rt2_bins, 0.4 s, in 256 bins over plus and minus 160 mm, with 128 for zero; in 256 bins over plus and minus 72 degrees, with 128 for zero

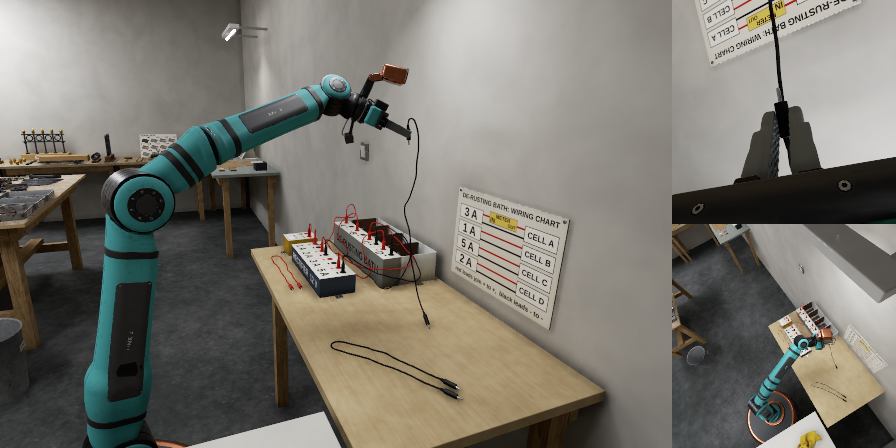R 845 -23 545, 79 -44 -42, 50 87 3, 11. Camera 77 -890 619, 51 81 -28, 85 -53 1

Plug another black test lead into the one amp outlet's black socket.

0 136 204 72 131 133 128 254
